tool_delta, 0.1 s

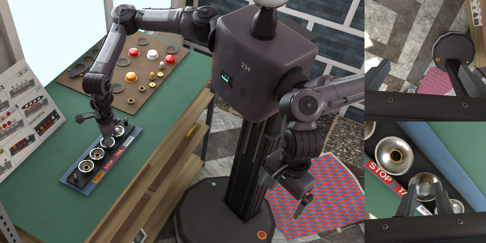R -227 1191 988, 0 100 0, -42 0 91, 27. L 283 838 532, 0 100 0, -61 0 79, 110. Base. Camera 1247, 4 74 68, 100 -5 0

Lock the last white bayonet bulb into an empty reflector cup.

R500500496 L500500500 B500500500
